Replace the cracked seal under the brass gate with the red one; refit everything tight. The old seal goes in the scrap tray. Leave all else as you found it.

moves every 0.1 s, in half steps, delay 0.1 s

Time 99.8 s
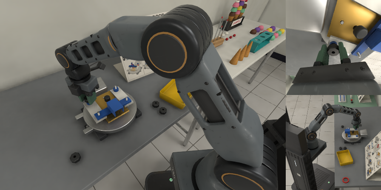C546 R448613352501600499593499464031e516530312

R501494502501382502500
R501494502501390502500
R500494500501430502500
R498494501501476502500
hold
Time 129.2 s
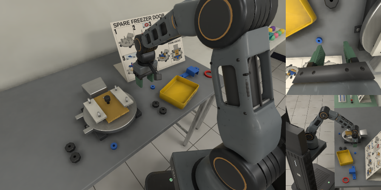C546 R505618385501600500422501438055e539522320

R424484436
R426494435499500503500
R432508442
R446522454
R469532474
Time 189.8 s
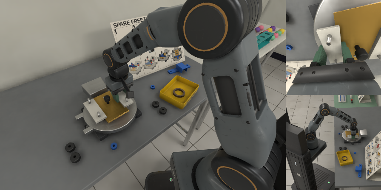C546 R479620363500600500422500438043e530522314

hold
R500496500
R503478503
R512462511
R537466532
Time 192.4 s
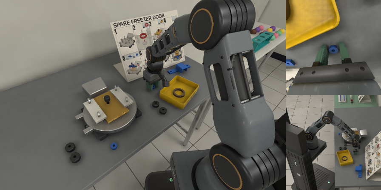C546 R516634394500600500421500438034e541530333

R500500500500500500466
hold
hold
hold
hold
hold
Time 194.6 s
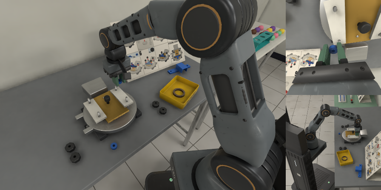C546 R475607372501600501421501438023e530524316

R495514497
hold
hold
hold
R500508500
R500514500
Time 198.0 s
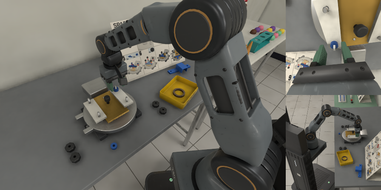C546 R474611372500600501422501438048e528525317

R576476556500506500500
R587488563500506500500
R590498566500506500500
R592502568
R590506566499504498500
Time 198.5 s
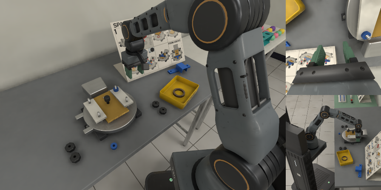C546 R493606386500600500419500442052e537523321

R589508565499506498500
R589512565499506498500
R589512565502506499500
R589514565502506499500
R590514566
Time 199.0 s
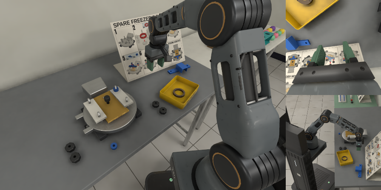C546 R517609404500600500416500445052e544527330

R590516566500504500500
R587518565500506500500
R590522566499506498500
R587524565501506497500
R584526562502506499500
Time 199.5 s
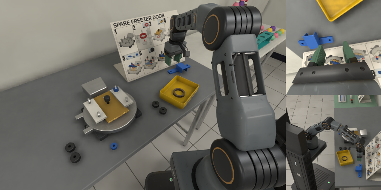C546 R544614424500600499413500450052e553536342

R576528556
R552532538500502500500
R527530521
R508516506502502499500
hold
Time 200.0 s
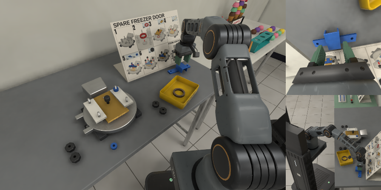C546 R558621434500600499412499452052e560550352

hold
hold
hold
R497520499
R497540497
R497546497
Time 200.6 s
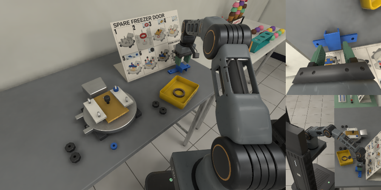C546 R558623434500600500412500453052e560550353

R499538498
R500524500
R500508500
hold
R500498500500500500460
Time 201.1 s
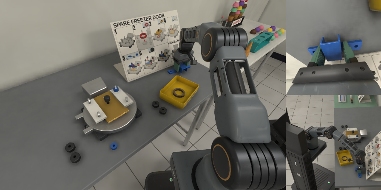C546 R558632434500600500412500453052e560552354

R500500500499500498460
R500500500499500498460
R500500500500500500500
R500500500500500500460
R500500500500500500490
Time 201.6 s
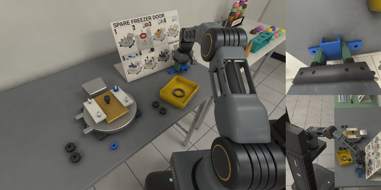C546 R558631434501600500412501453041e559553354

R499500498500500500490
R499500498500500500490
R500500500
hold
hold
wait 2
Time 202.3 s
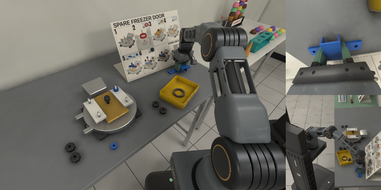C546 R558631434501600500412501453040e559552354

R493478492
R481456479500498500500
R459444456500496500500
R441448437500496500500
R431454425500496500500
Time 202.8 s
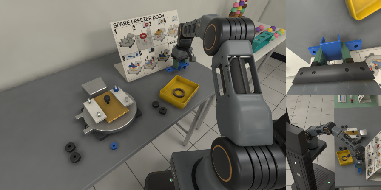C546 R552623427501600500413501451040e557545349

R428462422498496501500
R427466420498496501500
R425470421498496501500
R425472419498494501500
R425474419498494501500
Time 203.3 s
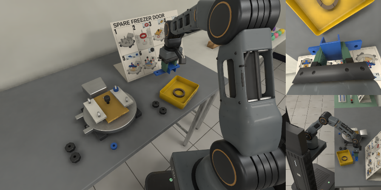C546 R532613406501600500415501448040e550528333

R425476419500496500500
R422476417500496500500
R422478417498496501500
R425480419499496503500
R425482419499496503500
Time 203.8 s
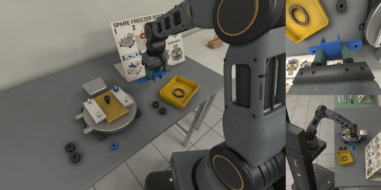C546 R512607384501600500417501444040e546519317

R422484417498494501500
R423486419
R423486419500496500500
R422488417500496500500
R422492417498494501500
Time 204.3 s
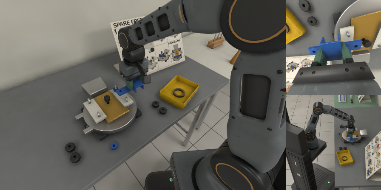C546 R492603362501600501419501441040e543515306

R425500419
R431508427499496503500
R451518450
R473524475500498500500
R491516490
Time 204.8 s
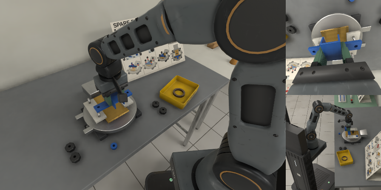C546 R476605344501600500422501438040e538515301

R497506497
hold
hold
R500506500
R500512500
R500510500
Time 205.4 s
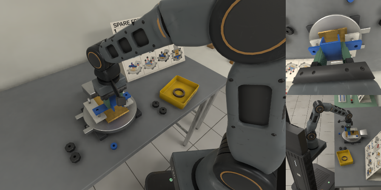C546 R475607343501600500422501438040e536516301

hold
hold
R498508501
R498518501
R500520500
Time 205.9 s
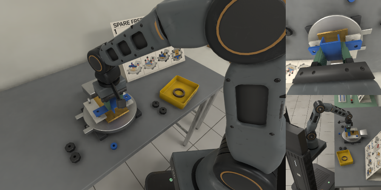C546 R475609343501600500422501438040e535516302

R502514499
R500508500
hold
hold
hold
R500506500
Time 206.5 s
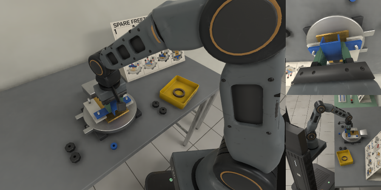C546 R475612343501600500422501438040e534517303

R502514499
R500512500
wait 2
R501502502500500500514
R501500502500500500512
hold
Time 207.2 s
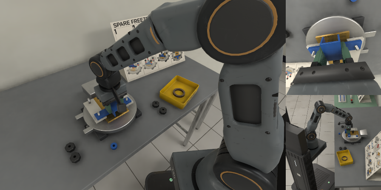C546 R475614343501600500422501438040e533517303

R500500500
hold
hold
hold
R500494500
R500472500
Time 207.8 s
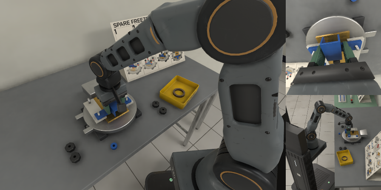C546 R475614343501600500422501438052e533517303

R501448496
R502438479
R503444455
R502476426498500501500
R505514406498500501483
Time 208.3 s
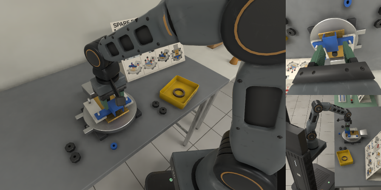C546 R475602339501600500422501438052e540514298

R503546403
R503564413
R501582435
R502588458
R502556479
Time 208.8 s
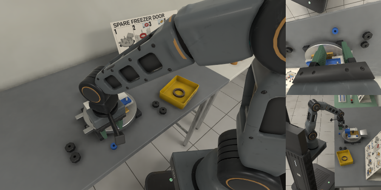C546 R476614316501600500422501438042e540513292

R502522493
R500518500
R498530501
R498524501
hold
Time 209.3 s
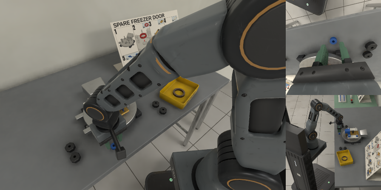C546 R476624313501600500422500438035e534515293

hold
R500500500
hold
hold
R500518500
R500536500
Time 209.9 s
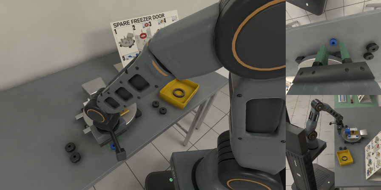C546 R476626313500600500422500438035e533515294

R500542500
R500536500
R500522500
hold
hold
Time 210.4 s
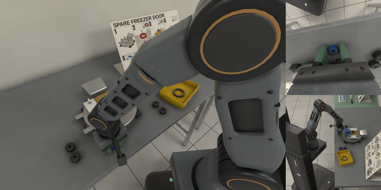C546 R476634313501600500422500438035e527518296

R502498499501500502465
hold
R500500500
hold
hold
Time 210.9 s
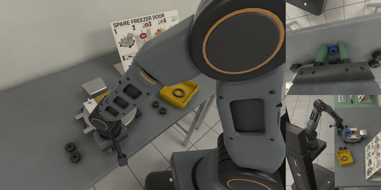C546 R477634313500600500422500438027e527518296

hold
hold
hold
R500472500
R499442503
R493420513
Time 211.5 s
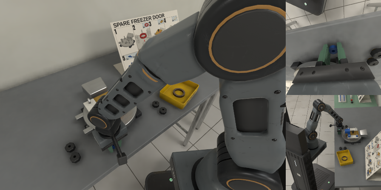C546 R476630313500600500422500438023e529517295

R483412526
R466416546
R454430562
R446450575
R440466583
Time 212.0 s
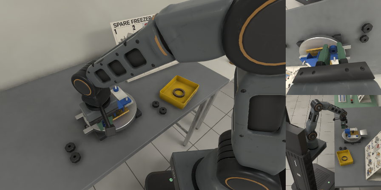C546 R468609325500600500422500438023e536515295

R437480587
R437492587
R442502583
R449510572
R465518549
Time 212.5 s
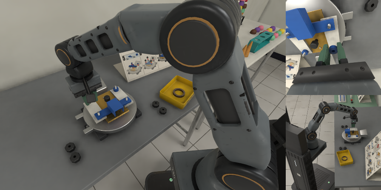C546 R452606347500600499422500438023e522524306

R482522524
R494514506
R498504501
hold
hold
R500502500
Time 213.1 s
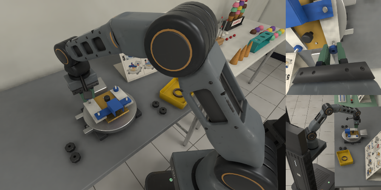C546 R448609352500600500422500438023e517529311

R499504498
R499510498
R500512500
R500508500
hold
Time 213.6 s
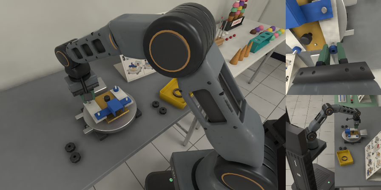C546 R448611352500600500422500438023e516529311

hold
hold
R500510500
R502518499
R500520500
R500514500
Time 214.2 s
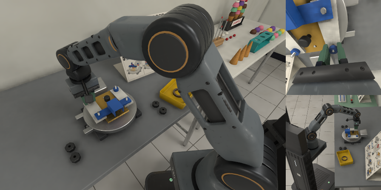C546 R448614352500600500422500438023e516530311

R500508500
hold
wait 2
R500508500
R500514500
R498512501
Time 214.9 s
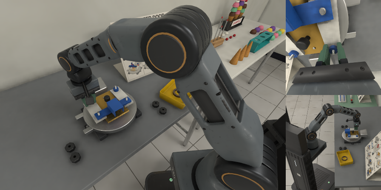C546 R448616352500600500422500438023e515531312

hold
R500502500
hold
R500502500500500500515
R500500500500500500508
R500500500500500500511
hold
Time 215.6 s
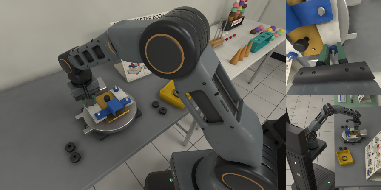C546 R448617352500600500422500438023e515531312

hold
hold
R500494500500500500508
R499472498
R499450490
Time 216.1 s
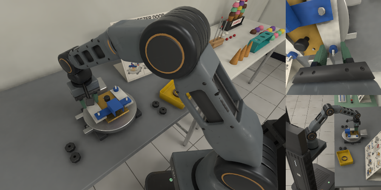C546 R448617352500600500422500438041e515531312

R491448463
R484462434500502500500
R477492413
R474518403
R474540401
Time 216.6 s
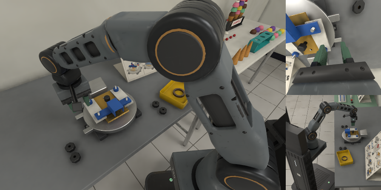C546 R445608336500600500421500438041e517526305

R474548403497502499500
R477554411
R478556423
R485548446
R494534473
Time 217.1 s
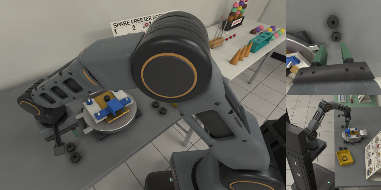C546 R439622313501600500421500439041e511529297

R497518490
hold
hold
hold
hold
R499518503500502500500
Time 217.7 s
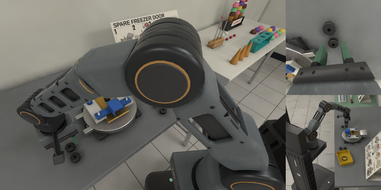C546 R438625311500600499421500439041e509530296

R499536503500504500500
R499542503
R501534502
R502520499
hold
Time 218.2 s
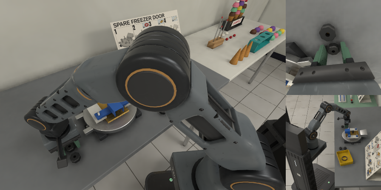C546 R438633311500600499420500441041e506534297

R500500500
R500500500500500500460
R500500500
hold
hold
hold
